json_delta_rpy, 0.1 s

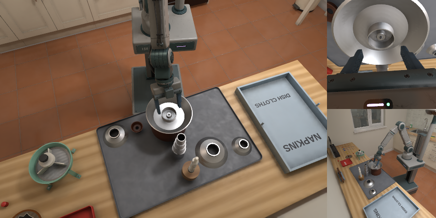R 593 17 170, 39 10 -91, -25 97 0, 80. Camera 1014 -48 929, -48 5 -88, 9 100 0

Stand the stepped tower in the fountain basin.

{"arm": {"position": {"x": 13.0, "y": 2.9, "z": 10.4}, "rotation": {"roll": -0.5, "pitch": 1.4, "yaw": 1.0}, "grip": 0.67}}
